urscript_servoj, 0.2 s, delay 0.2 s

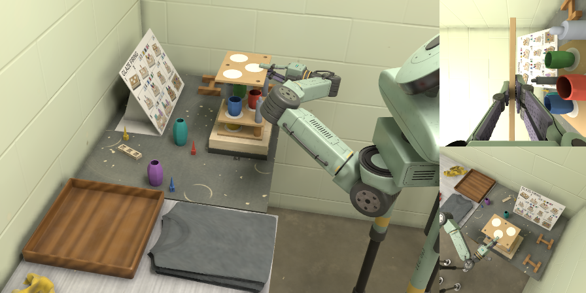R joints 41 111 103 100 157 106 -15, 443 -635 299, 87 -49 1, 1 0 -100, 9. Torso joints 619. Base. Camera 758 1012 1158, -8 -80 -59, -100 8 3
servoj([0.7136, 1.9416, 1.7895, 1.7507, 2.7349, 1.8561, -0.2700])
rq_move(236)
set_torso([0.619])
set_base([0.000, 0.000, 0.0000])

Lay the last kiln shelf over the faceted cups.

servoj([0.7800, 1.9474, 1.8881, 1.7342, 2.7189, 1.8620, -0.3501])
rq_move(255)
set_base([0.000, 0.000, 0.0001])
